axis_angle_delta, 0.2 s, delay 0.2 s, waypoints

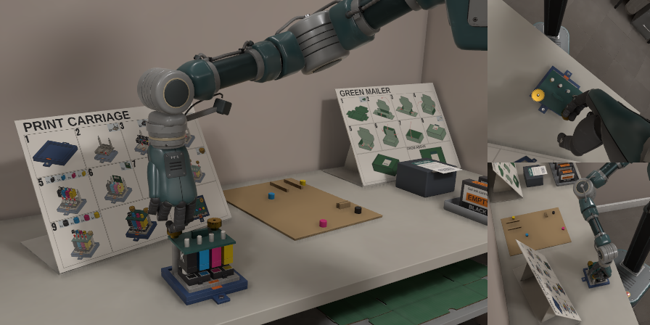R 532 -6 125, 49 -35 -80, -65 46 -60, 29, tips 15 24 124, 23 67 125, 6 67 124, -10 40 66, -21 39 59. Base. Camera 54 692 445, 42 -87 -26, -90 -44 1

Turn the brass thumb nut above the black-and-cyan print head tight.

position: -1.1 -0.7 -0.3; rotation: 0.00 -0.01 -1.00 52.4; gripper: 3.5; thumb: 0.0 0.0 0.0; index: 0.1 0.6 0.1; middle: 0.0 0.6 0.2; ring: 0.0 0.1 -0.1; little: 0.0 0.0 -0.1
base: 0.0 0.0 0.0
